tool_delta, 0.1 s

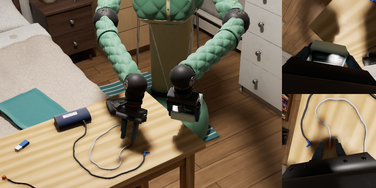R -108 1088 1338, -19 93 -33, -87 0 50, 35. L 109 1031 1385, 5 97 23, -93 -4 36, 96. Camera 1931, -3 55 83, 100 5 0

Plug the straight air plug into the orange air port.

R495499517500500501500 L500500499500499500490
